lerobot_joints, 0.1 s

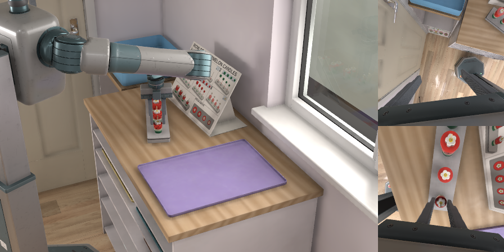R joints 77 35 -106 110 -109 72 31, 520 -150 79, 0 0 -100, 75 -66 0, 39. L joints 23 101 -7 117 106 -100 26, 384 546 435, 0 0 -100, 0 -100 0, 128. Torso joints 882. Base. Camera -868 -1659 1238, 63 60 -50, 69 -73 -1
{"right_j1.pos": 76.9, "right_j2.pos": 34.7, "right_j3.pos": -106.4, "right_j4.pos": 109.6, "right_j5.pos": -109.2, "right_j6.pos": 71.6, "right_j7.pos": 31.2, "right_grip.pos": 31, "left_j1.pos": 23.3, "left_j2.pos": 100.5, "left_j3.pos": -7.1, "left_j4.pos": 117.4, "left_j5.pos": 106.4, "left_j6.pos": -99.9, "left_j7.pos": 26.1, "left_grip.pos": 100, "t1.pos": 882.1, "forward.pos": 0.0, "left.pos": 0.0, "turn_left.pos": 0.0}

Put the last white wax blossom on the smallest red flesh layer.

{"right_j1.pos": 77.4, "right_j2.pos": 34.9, "right_j3.pos": -106.2, "right_j4.pos": 110.1, "right_j5.pos": -108.8, "right_j6.pos": 72.0, "right_j7.pos": 31.4, "right_grip.pos": 30, "left_j1.pos": 23.3, "left_j2.pos": 100.5, "left_j3.pos": -7.0, "left_j4.pos": 117.4, "left_j5.pos": 106.4, "left_j6.pos": -99.9, "left_j7.pos": 26.1, "left_grip.pos": 100, "t1.pos": 882.0, "forward.pos": 0.0, "left.pos": 0.2, "turn_left.pos": 0.0}
